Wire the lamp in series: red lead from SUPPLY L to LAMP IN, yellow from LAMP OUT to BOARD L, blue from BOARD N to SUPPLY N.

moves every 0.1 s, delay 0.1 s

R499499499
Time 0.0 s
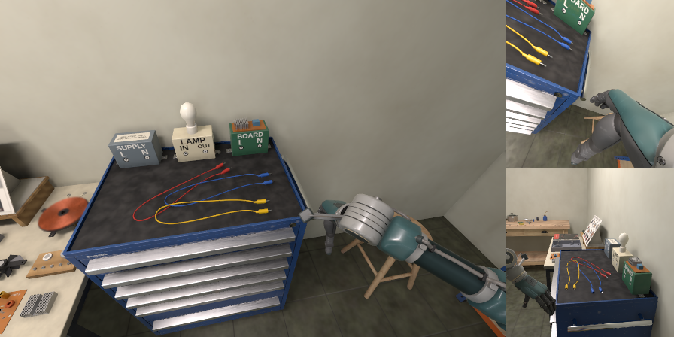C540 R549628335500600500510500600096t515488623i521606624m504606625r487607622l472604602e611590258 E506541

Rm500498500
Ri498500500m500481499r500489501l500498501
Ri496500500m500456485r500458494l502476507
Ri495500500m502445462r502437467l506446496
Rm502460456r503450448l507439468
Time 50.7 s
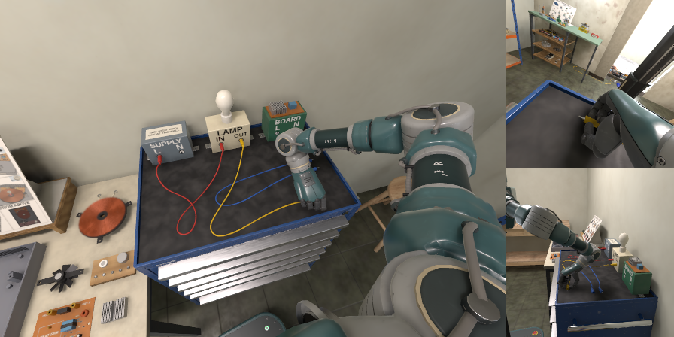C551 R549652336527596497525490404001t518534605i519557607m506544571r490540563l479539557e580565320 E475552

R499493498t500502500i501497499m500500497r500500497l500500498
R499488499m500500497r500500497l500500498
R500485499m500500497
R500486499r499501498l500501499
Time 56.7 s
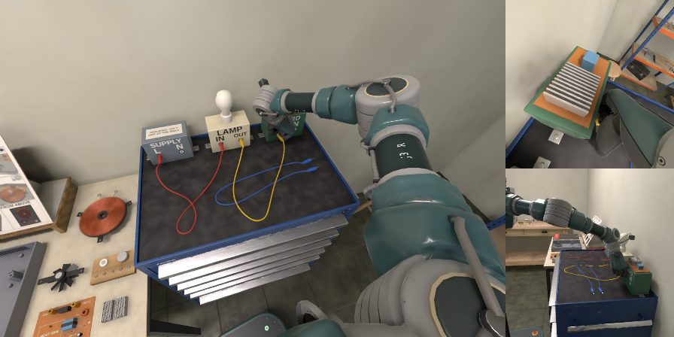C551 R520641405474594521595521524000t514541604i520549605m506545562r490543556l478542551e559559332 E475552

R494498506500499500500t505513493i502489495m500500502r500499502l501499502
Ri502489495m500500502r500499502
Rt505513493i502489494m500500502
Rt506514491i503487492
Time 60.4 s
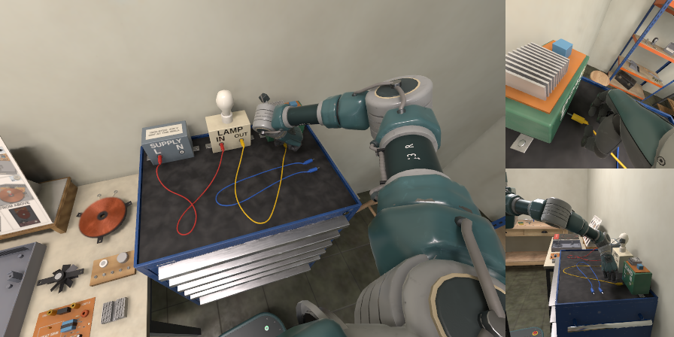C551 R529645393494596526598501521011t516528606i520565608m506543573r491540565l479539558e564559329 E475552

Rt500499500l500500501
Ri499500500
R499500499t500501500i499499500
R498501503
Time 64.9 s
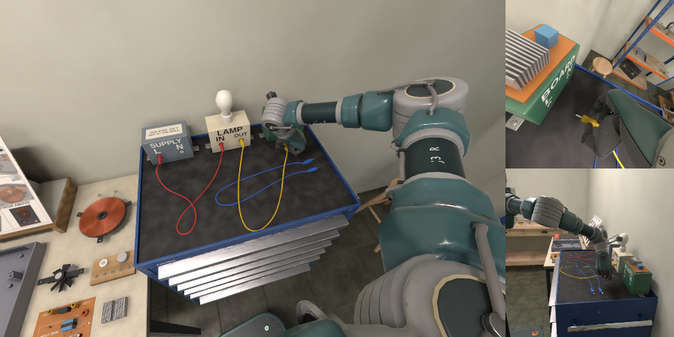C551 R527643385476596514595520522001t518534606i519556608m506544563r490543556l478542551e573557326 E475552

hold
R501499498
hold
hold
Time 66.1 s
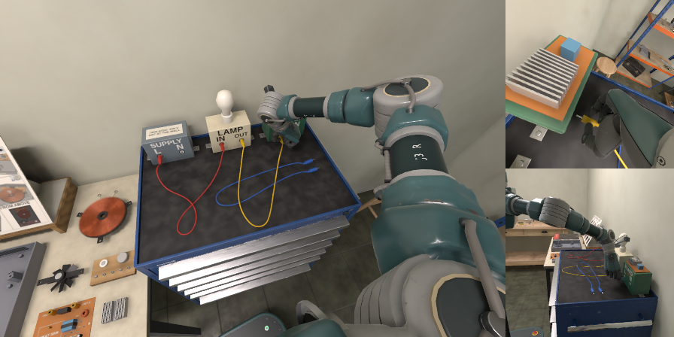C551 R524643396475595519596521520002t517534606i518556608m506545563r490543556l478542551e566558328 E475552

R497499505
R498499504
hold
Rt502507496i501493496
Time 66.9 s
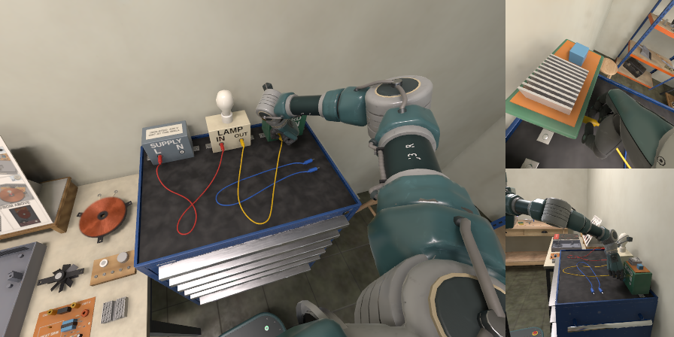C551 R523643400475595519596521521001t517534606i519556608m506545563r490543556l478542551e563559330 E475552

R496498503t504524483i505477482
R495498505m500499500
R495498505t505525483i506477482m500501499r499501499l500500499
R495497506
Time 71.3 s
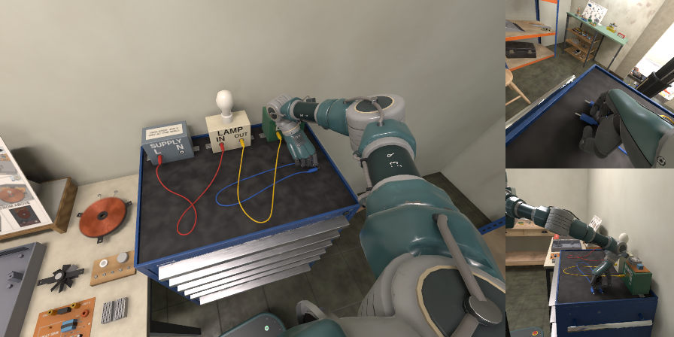C551 R547649377523597512546500411013t517527606i517566608m506544574r490540566l479539559e557568330 E475552

R500504498
R500503498
hold
hold
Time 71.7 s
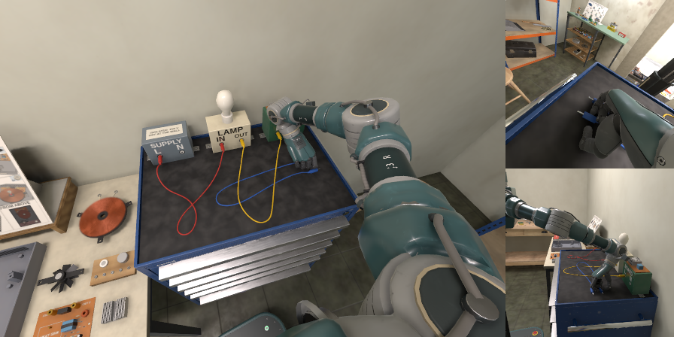C551 R547652377523597512546500411012t517527606i517566608m506544574r490540566l479539559e557570330 E475552

Rt500502501i500497500
Rt500504501i500495500
hold
R500501498t500504500i501495500
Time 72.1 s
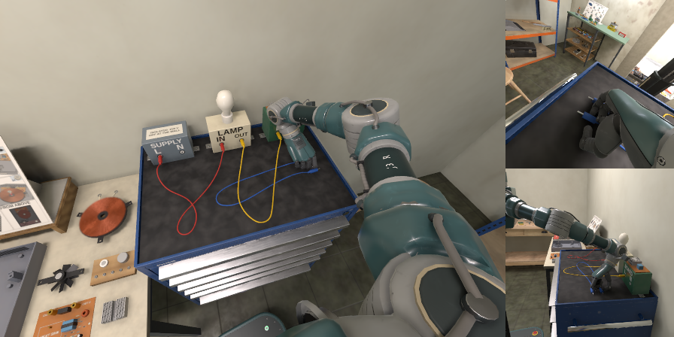C551 R547652378523597512546500411010t517529606i518564608m506544574r490540566l479539559e557570330 E475552

Ri501495500
Rt500502500i501495500
Rt500502500i500495500
Rt500500501i500499500
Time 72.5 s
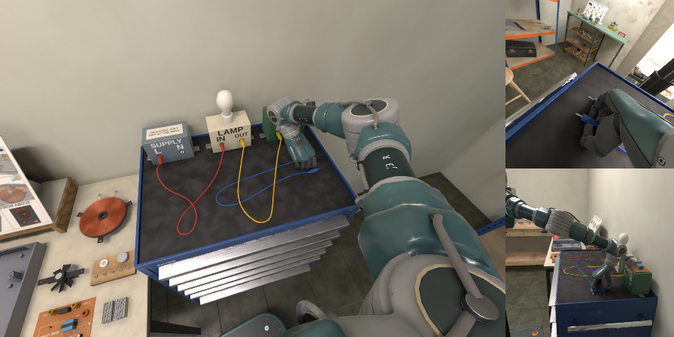C551 R547652378523597512546500411004t518532606i519558608m506544574r490540566l479539559e557570330 E475552

Rt500502499i500498498m500500499r500500499
Rt501505498i501495497m500500497r500500497l501501498
Rt500506497i501493496
R499499498m500500497r500500497l501501497
R500498498t500507498i501492497m500500497r500500497
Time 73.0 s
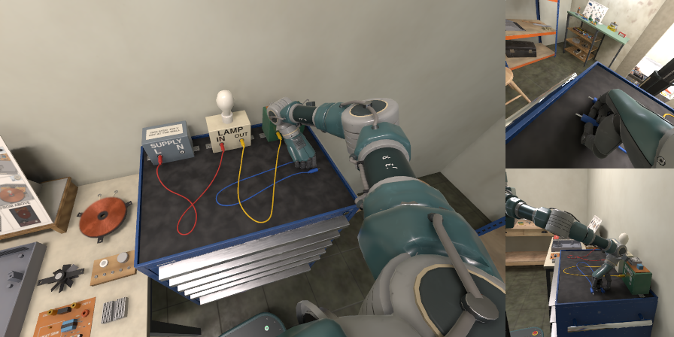C551 R547652378523597512546500411001t518534605i519557607m507544571r490540564l479539557e557570330 E475552

R499495498t500505498i501493497m500500497l500500498
R499491498t500503499i501496499m500500497r500500497l500500498
R499486498t500502499m500500497l500500498
R500484498m500500497r500501497l500501498
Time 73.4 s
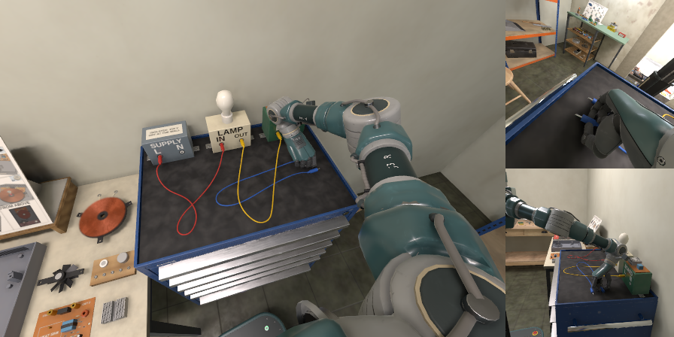C551 R547651377523597512546500411001t518534606i518557608m507544568r490540561l479540555e557569330 E475552

R500488498m500501498
hold
hold
hold
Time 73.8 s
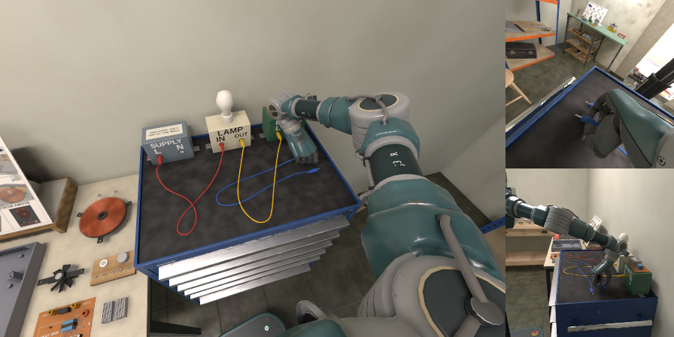C551 R547647377523597512546500411002t518534606i519557608m507545565r490541558l478541553e559567330 E475552

R499489502501492501500t501504498i501494497r500501499
R499480507502482502500m500500499l500501499
R498476510503472503500t501505497i501493496
R498481511504467503500i500494496m500500498r500501499l500501499
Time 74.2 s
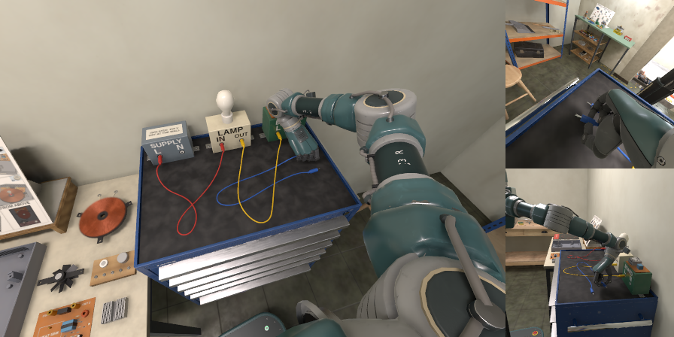C551 R547643379520597516556502417002t518534606i519557608m507545565r490542557l478541552e561564329 E475552

R499488511504464504500l500500499
R499495510503464505500
R500499509502463505500
R499500510501463505500
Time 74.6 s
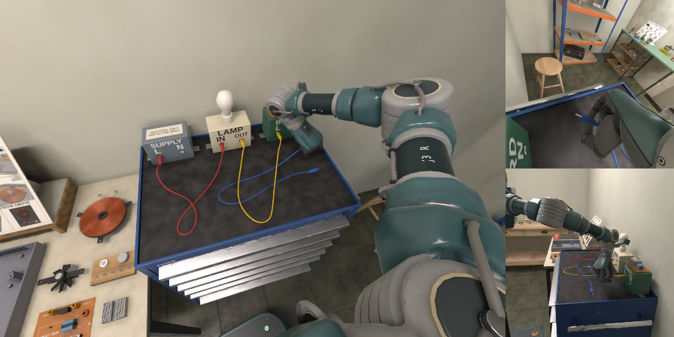C551 R546638385504596527588510453002t518534606i518557608m507545563r490543556l478542551e570558326 E475552

R499504511501463506500
R498508513500465506500
R499512512500471505500t500506497i501493496e513500492
R499514511500478504500t500507497i502492496e505501497
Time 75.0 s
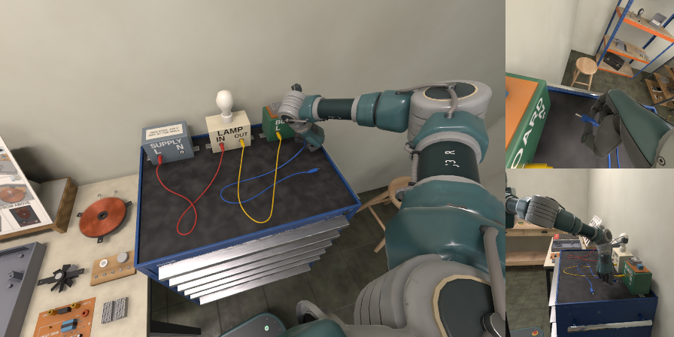C551 R545639390483595524598517502002t518534606i518557608m507545563r490543556l478542551e579557322 E475552

R499509506500488502500t500508496i502491495
R499503502t501509495i502490494
Rt501508496i501491495r499500499
Rt501504498i501495497
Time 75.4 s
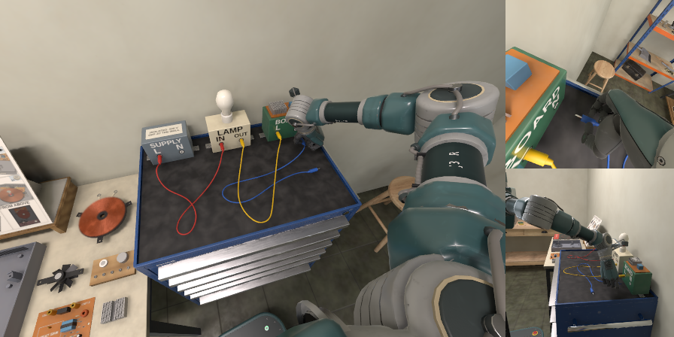C551 R544643393475595520595521522001t517534606i519556608m507545563r490543556l478542551e581556321 E475552

hold
R499499500
R497498511499501500500t500504498i501494497
R494497521
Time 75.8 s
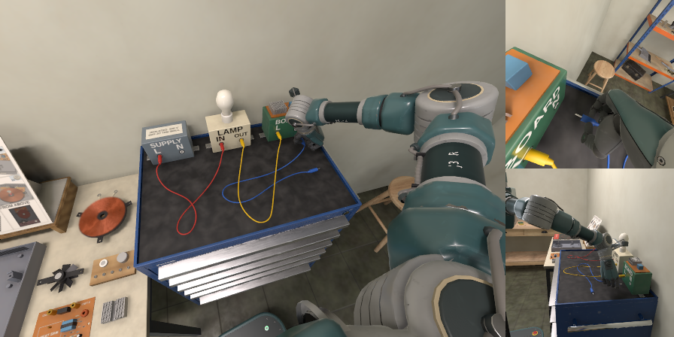C551 R544643393475595520595521522001t518534606i519557608m507545563r489543556l478542551e580556321 E475552

R493498523499501500500
R494498517
R496498510
R498498505
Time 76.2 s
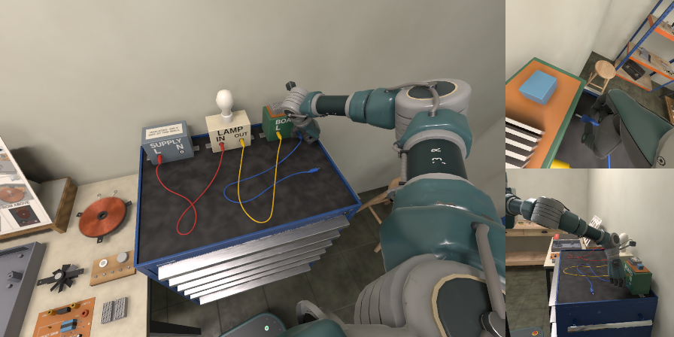C551 R542643401475595518596521521001t518534606i519557608m507545563r489543556l478542551e574558325 E475552

R498499504
R498499504
hold
Rt501505497i501493496
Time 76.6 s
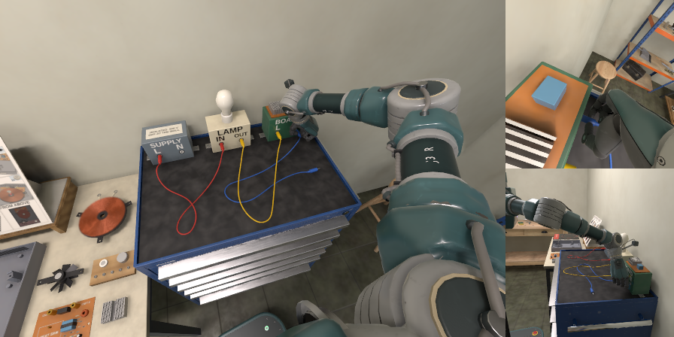C551 R541643404475595519596521520001t517534606i519557608m507545563r489543556l478542551e571558326 E475552

Rt501506497i501491495
Rt502508496
R498499501t503512494i503487492
R497498502t504520488i505480486m500500501r500500501l501500501
R496498503t504523485i505477482l501500500
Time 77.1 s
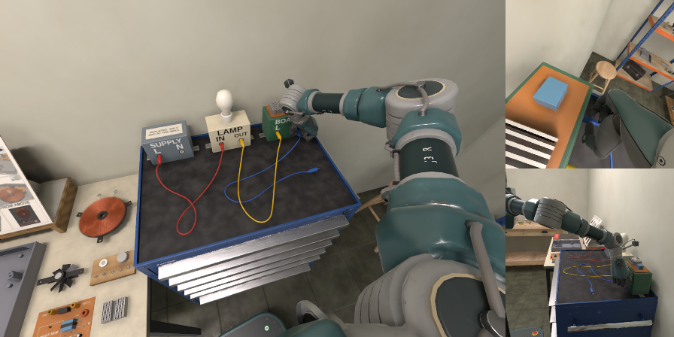C551 R541643405475595519596521520001t517535605i519556608m507545563r489543556l478542551e571558326 E475552

R495498504t504524484i505477482
R494498505t504524484r500501499
R494497507i505476482m500500499
R494497508
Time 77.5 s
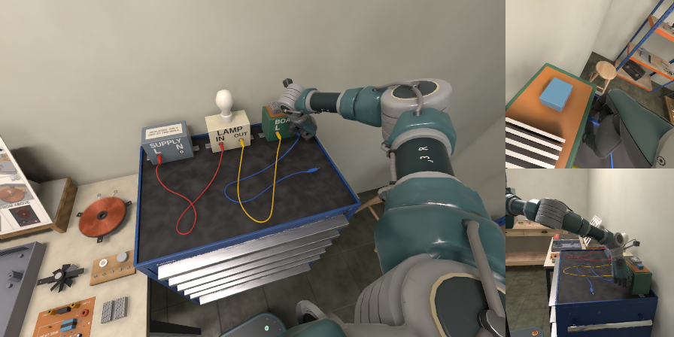C551 R540643406476595518596521520000t516536605i519556608m507545564r490543556l478542551e569559328 E475552

R493497510501499500500
R493497511
hold
hold
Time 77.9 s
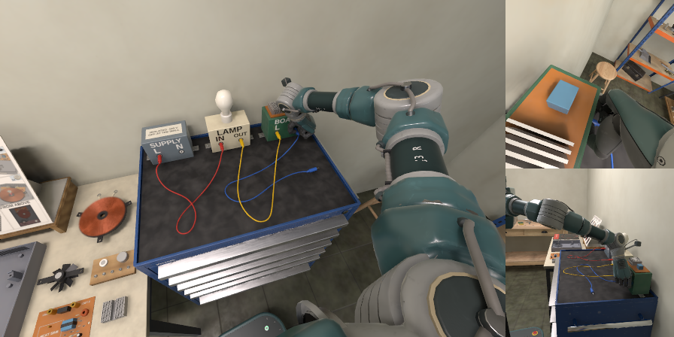C551 R540643408476595518596520520000t515536605i519556608m507545563r490543556l478542551e566560329 E475552

Rt506522485i505477482
R495497502t503512494i502487493
R496497498t500499500i500499500
R496496497i499500500
R496496497t499498500i498501500
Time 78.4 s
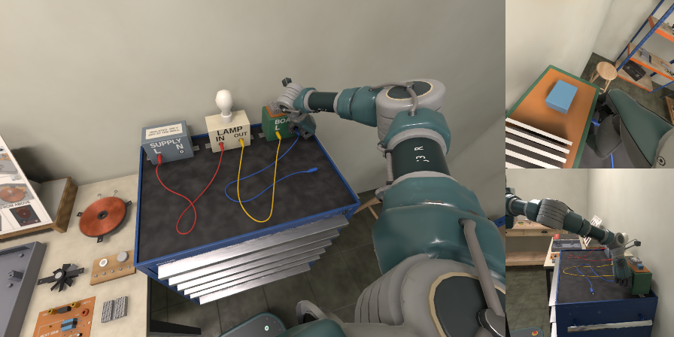C551 R540643408476595519596520520000t515536606i520557609m507545563r490543556l478542551e567559328 E475552

R498494496t500498500i500500499
R500491493t500496500i500501499
R503485489500500500500t501492502i499506498m500499505r500500503l501498502
R505481482500503499500t502495501i499506498m500499506r500498506l501498505
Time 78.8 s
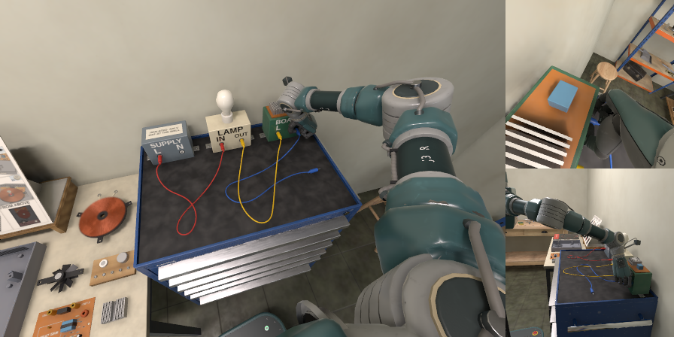C551 R540641406475595519596520521005t514533605i518562610m507545563r490543556l478542551e570558326 E475552

R507484467500514498500m500500507r501496505l500499504
R506492454501526496500t502500500i500501500m500500506r500498505l500499503
R502498454501534495500m500500505r500500503
R498501462500538494500i500499500r500501503l500500502
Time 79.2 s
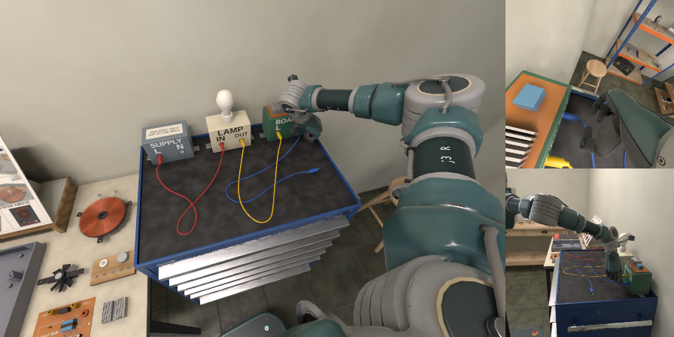C551 R543635395482595523598518504013t516528607i517567608m507544571r490540562l478540556e576555323 E475552

R496502471499539494500r500500502l500500502e480504510
R496501475498539494500
R496499476497539495500m500500501r500499501l501500502
R496500475497539495500
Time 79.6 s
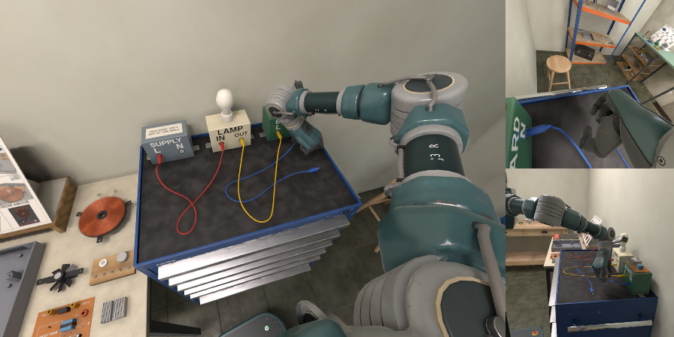C551 R543635382503596527588511453012t517528607i517567608m507544573r490541565l478539558e571555326 E475552

R497508471497538496500r500500501
R498516467496536496500
R499521468497529497500
R499520474498520498500
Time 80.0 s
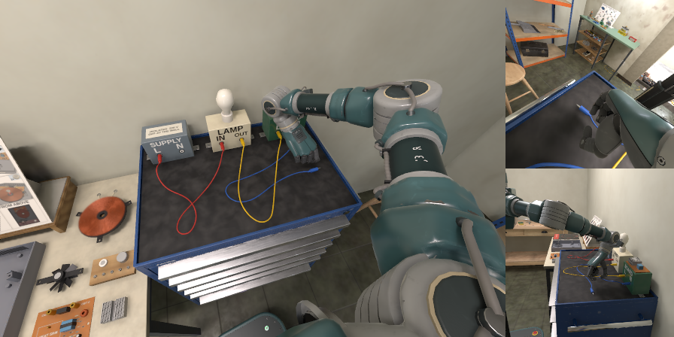C551 R543639371520597516552503415012t517528607i517567608m507544574r490540566l479539559e566560328 E475552

R499512484499510500500
hold
hold
hold
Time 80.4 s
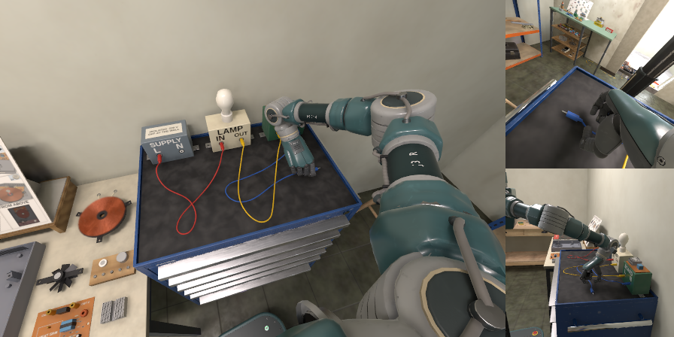C551 R543644364524597510535501406012t517528607i517567608m507544574r490540566l479539559e567564327 E475552

hold
R505501500
R510502502
R516503503500500499500
R516504504
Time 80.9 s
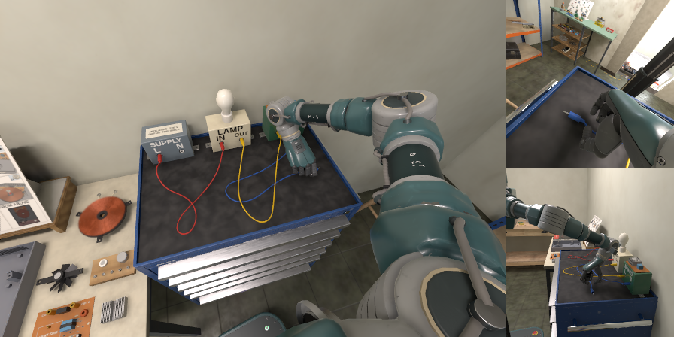C551 R545645365524597510536501407012t517528607i517567608m507544574r490540566l479539559e568564327 E475552

R513509502
R508513501
R504512500
R501508499
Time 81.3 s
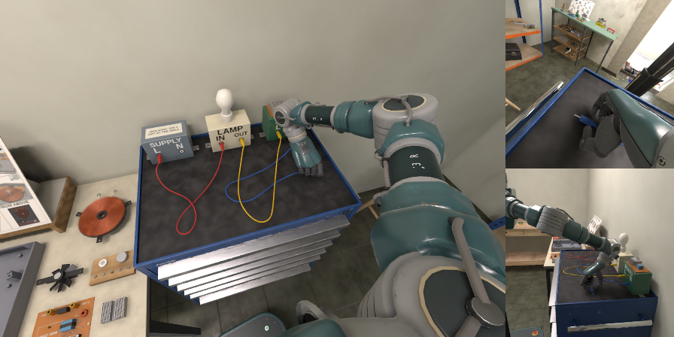C551 R550648366524597509535500406012t517528607i517567608m507544574r490540566l479539559e568566327 E475552

R499504498
R499503498
hold
hold
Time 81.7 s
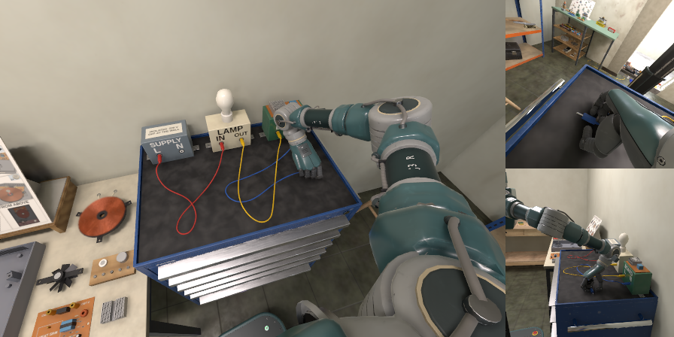C551 R550651367524596510536500407012t517528606i517567608m507544574r490540566l479539559e567567327 E475552

Rt500502500i500497500
R500501498t500504500i501495500
Rt500504500i501495500
Ri501495500
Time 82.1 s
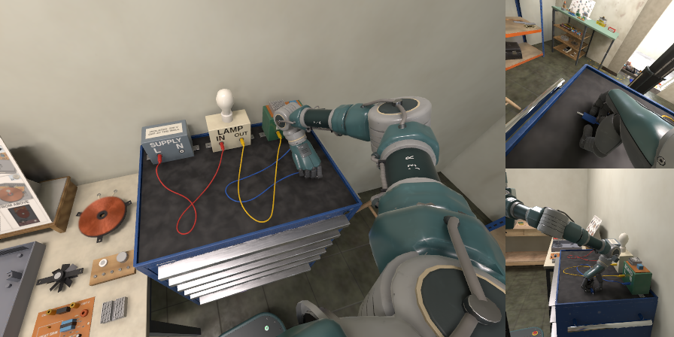C551 R550651367524596510536500407008t518530606i518563608m507544574r490540566l479539559e567567327 E475552

Ri500495500
Rt499502500i500495500
Rt500503500i501495500
Rt500500501i500499500
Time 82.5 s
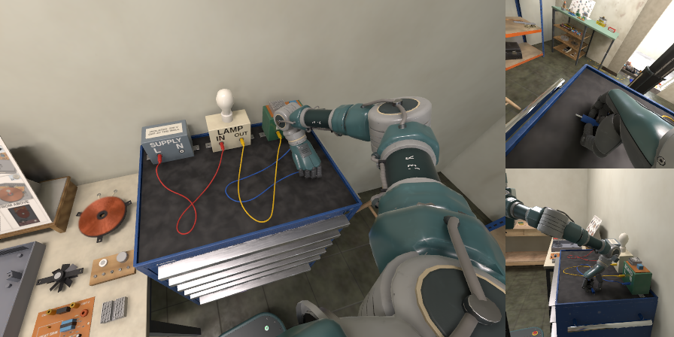C551 R550651367524596510536500407003t518532606i518558608m507544574r490540566l479539559e567567327 E475552

Rt500502499i500498498m500500499r500500499
Rt501505498i501495497m500500497r500500497l500500497
Rt501506497i502493496
Rm500500497r500500497l501500497
R500498498t500507497i501492496m500500497r500500497l501501498
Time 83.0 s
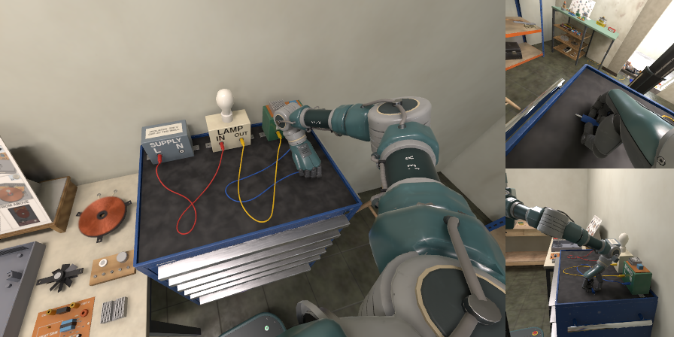C551 R550651367524597510536500407001t518534606i519557607m507544572r490540564l479539557e567567327 E475552

R500495498i500492497m500500497r500500497l501501498
R500491499t500505498i500493497m500500497r500500497l500500498
R499486499t500503499i501496498m500500497r500500497l500500498
R499484498t501502499m500500497l500500498
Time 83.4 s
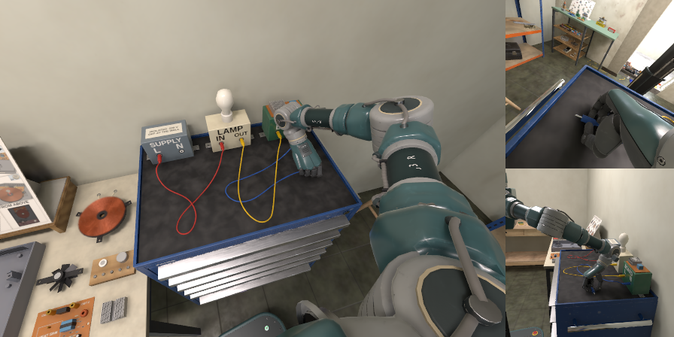C551 R551650366524596510536500407001t518534606i518557608m507544568r490540561l479540554e568566326 E475552

R499488498i501496498m500500497r500501498l500501499
Rt500502499m500501498
Rm500501500r499502500
hold
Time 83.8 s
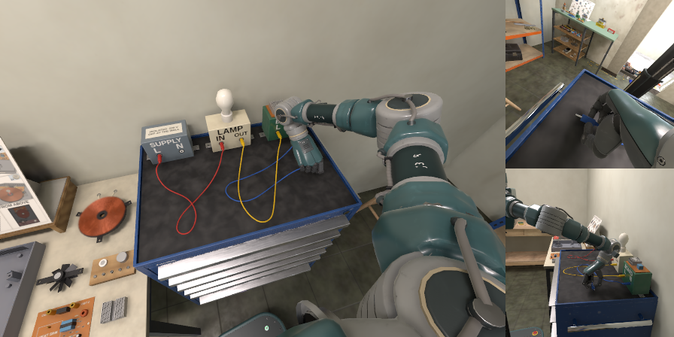C551 R550646366524596510536500407002t518534606i519557608m507544565r490541558l479541553e569564326 E475552

R497498498500499500500t500503498
R486493498501496501500t500504498i501494497m500500499r500501499l500501499
R472486498502492501500t500505498r500501498e491492504
R457479497504487502500m500500498e485488508
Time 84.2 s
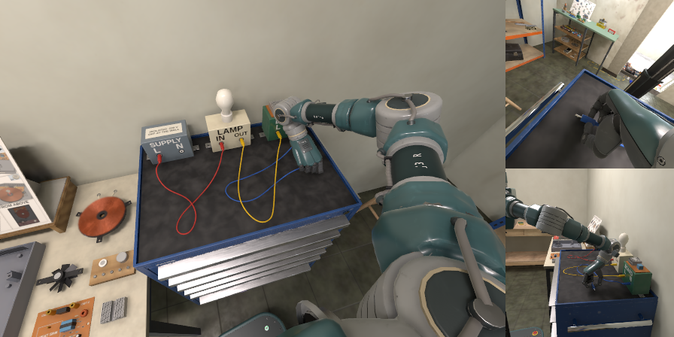C551 R549645366524597510538501407002t518534606i519557608m507545565r490542558l478541553e569564326 E475552

R447476496505484502500l500500499
R442478495505481504500
R441482496506479505500
R440487496506476506500t501505497
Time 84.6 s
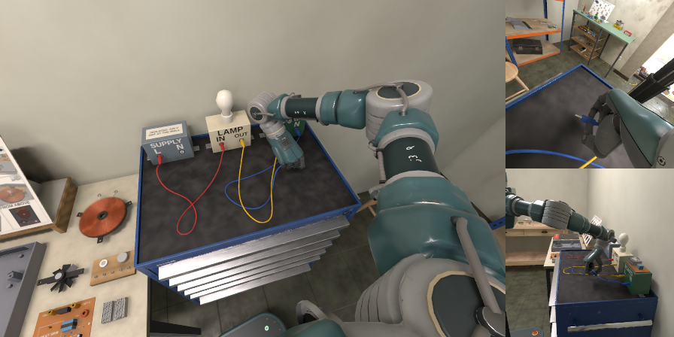C551 R529637366517596521556508418002t518534606i519557608m507545563r490543557l478542551e563560329 E475552

R440492496506474506500t501505498
R439496496506472508500r500501499
R439498496505471509500
R440499496504470509500
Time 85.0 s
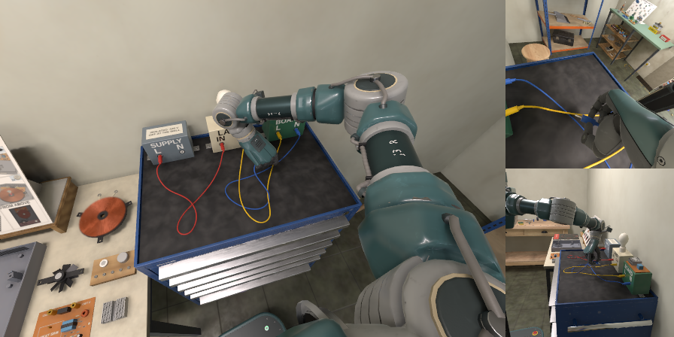C551 R504633365499595532580520444002t518534606i519557608m507545563r490543556l478542551e552558332 E475552

R440500497504470510500
R440502497503471510500t501505497e473498503
R440504497502473509500
R440507497501476508500t501506497i501492496
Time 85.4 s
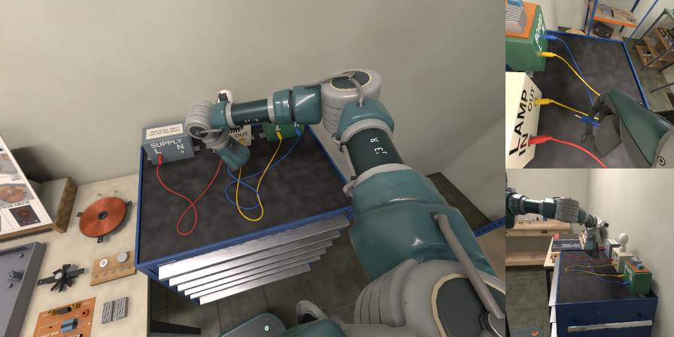C551 R479633364473591531592534482002t518534606i519557608m507545563r490544556l478542551e542558334 E475552

R440511497500479508500t501507497i502491495
R440515497499482507500t501509496i502490494
R443518497499485505500t501510495i502489494
R453516497500489504500t501511494i501488493
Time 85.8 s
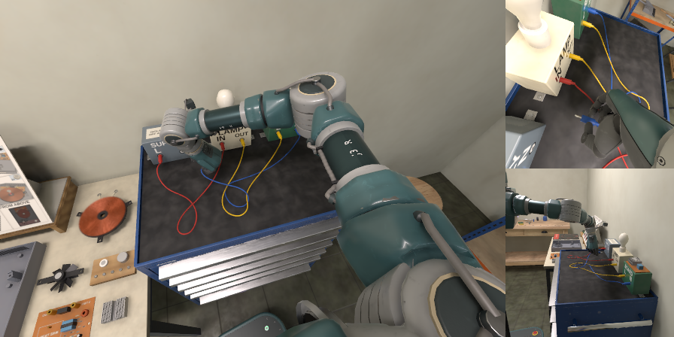C551 R454637363456587520590543510001t518534606i520556608m507545563r490544556l478542551e527561334 E475552

R466512498500493503500
R483506499
R494502498500499501500t502508496i496492495m500500499
Rt503504498i494496497
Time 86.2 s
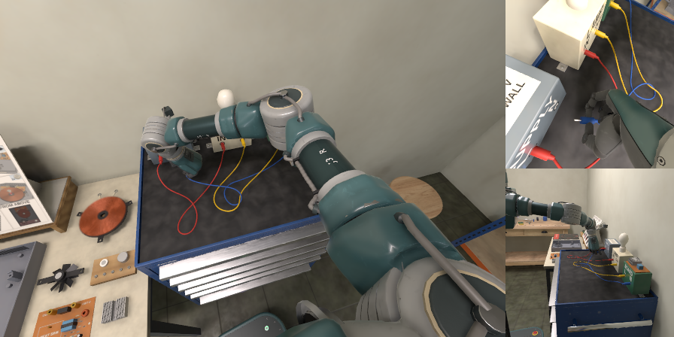C551 R439643362450586514586547520000t516535606i525555608m507545563r490544556l478542551e516565331 E475552

hold
R500499499
Ri501495497
hold
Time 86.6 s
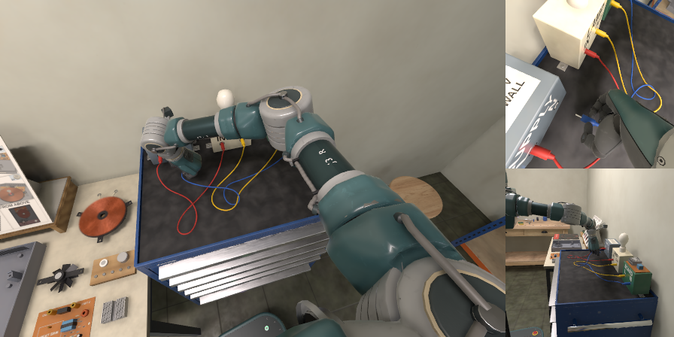C551 R438643362450585514586547520002t519534606i518557608m507545562r490544556l478542551e516565331 E475552

R499499502
R496498512501500500500
R494497520
R493497521501500500500
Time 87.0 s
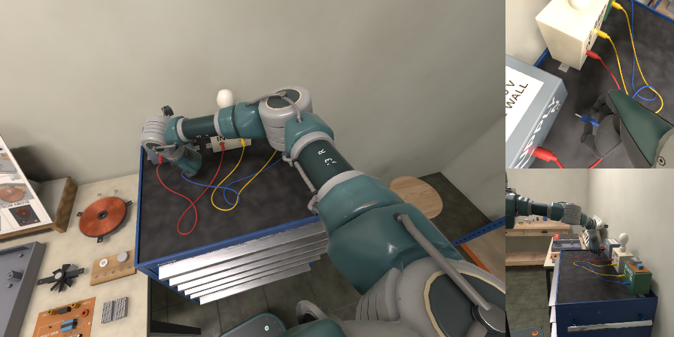C551 R438642364450585514586547520002t519534606i518557608m507545562r490544556l478542551e515565331 E475552

R495498516
R496499510
R498499506
R498499504
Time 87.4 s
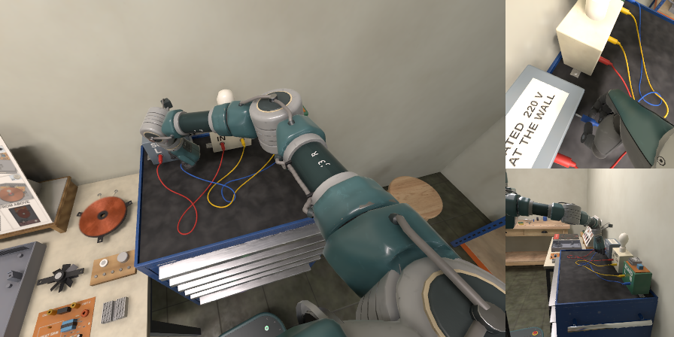C551 R436642372450585514586547521002t519534606i518557608m507545562r490544556l478542551e511566330 E475552

R498499503
Ri501494497
Rt501506497i502493496
R500500501t501507497i502491496
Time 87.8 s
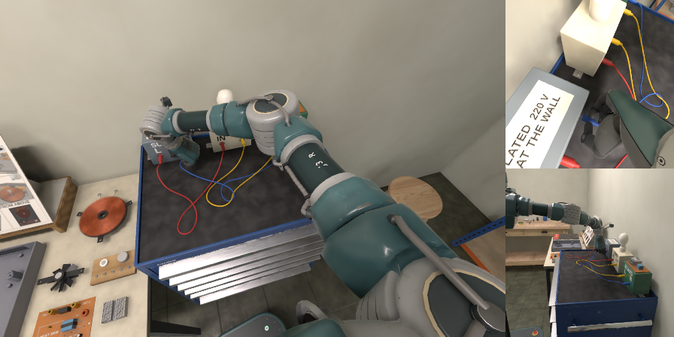C551 R435642373450585514586547521002t519534606i518557608m507545562r490544556l478542551e510566330 E475552

Rt501508496i502490495
Rt501513494i502486492m500500501r500499500
R499499502t503521487i504480485r500499501l501500501
Rt504524484i505478482
